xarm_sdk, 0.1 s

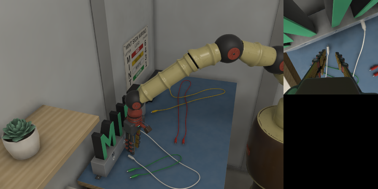R 777 186 73, 9 -6 -99, -53 -85 1, 36. Base. Camera 571 1057 909, 15 -84 -52, -99 -15 -4
arm.set_servo_cartesian([777.2, 186.1, 72.7, 179.6, -6.2, -31.9])
arm.set_gripper_position(229)
base.move(0.0, 0.0, 0.0)

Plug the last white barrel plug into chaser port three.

arm.set_servo_cartesian([781.5, 195.1, 65.5, 180.0, -6.3, -31.7])
base.move(0.2, 0.0, 0.0)
